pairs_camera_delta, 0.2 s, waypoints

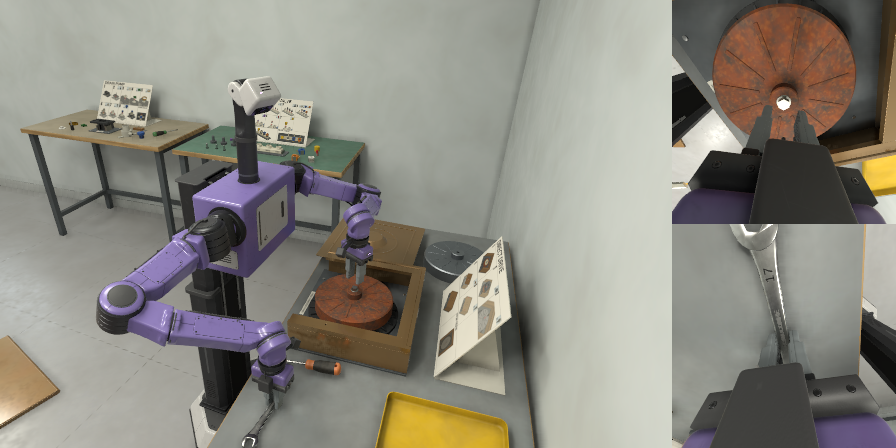R -160 457 1115, -3 88 47, -92 -21 32, 16. L 61 168 1373, -3 88 47, 69 36 -63, 32. Base. Camera 941, 3 -88 -47

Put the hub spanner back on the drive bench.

R: position x=+0 y=+0 z=+0 rotation rx=-0.4 ry=-0.2 rz=+0.3 grip=+16 | L: position x=+0 y=+0 z=+0
